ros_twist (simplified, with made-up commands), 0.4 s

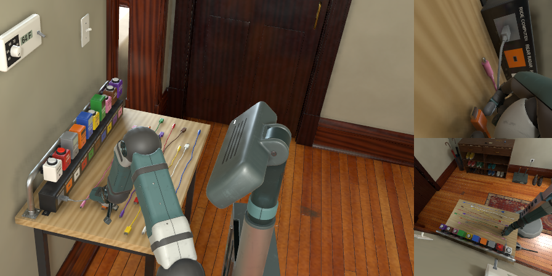R 350 -548 0, -24 -48 -85, 89 -45 0, 15, tips 17 26 107, 17 68 108, 6 44 74. Base. Camera 95 799 1216, -4 -83 -55, -99 -2 11

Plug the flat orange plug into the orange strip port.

twist: {linear: {x: 0.001, y: 0.000, z: 0.000}, angular: {x: 0.00, y: 0.00, z: 0.00}}
gripper: {position: 0.008}
thumb: {thumb_x: 0.000, thumb_y: 0.011, thumb_z: 0.000}
index: {index_x: 0.003, index_y: -0.016, index_z: 0.000}
middle: {middle_x: 0.000, middle_y: 0.000, middle_z: 0.000}
cmd_vel: {linear: {x: 0.000, y: 0.000}, angular: {z: 0.000}}
